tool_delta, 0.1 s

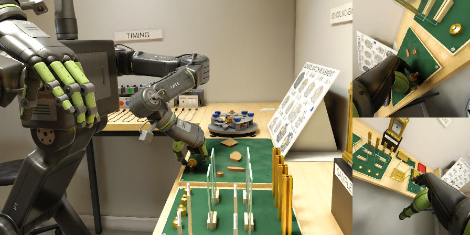R -178 90 471, 0 100 0, 93 0 -36, 96, tips 15 -12 123, 21 106 124, 4 106 125, -13 107 122, -28 104 102. L 29 320 874, 8 90 43, -99 0 17, 18, tips 15 -24 124, 15 -71 126, 6 -43 74, -10 -40 66, -21 -39 60. Base. Camera 344, -1 21 98, 100 5 0

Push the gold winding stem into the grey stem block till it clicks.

R500500500500500500500 L500500500500500500493t500495500i500506500m500500500l500500500 B500500500
